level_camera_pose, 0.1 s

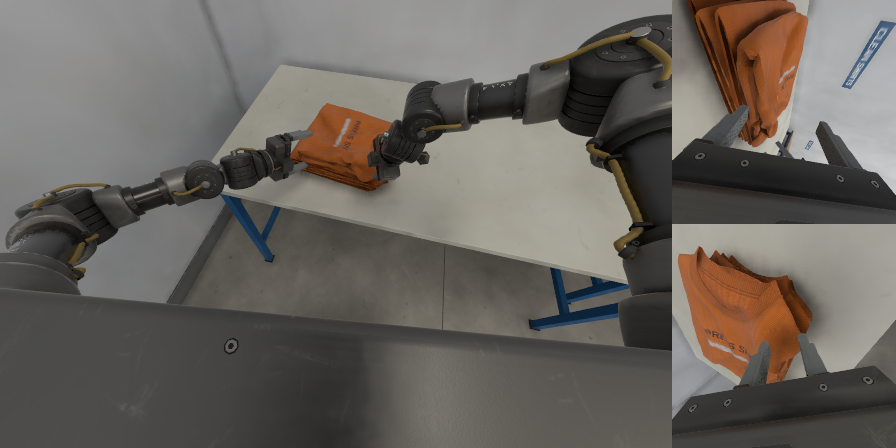R 118 527 499, -12 87 48, 13 49 -86, 39. L -91 493 534, 68 31 67, 22 -95 22, 95. Base. Head 5 60. Camera 643, 0 87 50, 100 0 0
R530632375488587548513549414039 L477623384568531567522405522095 B500500500 E500500

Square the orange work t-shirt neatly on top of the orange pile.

R530633376484589543526546415039
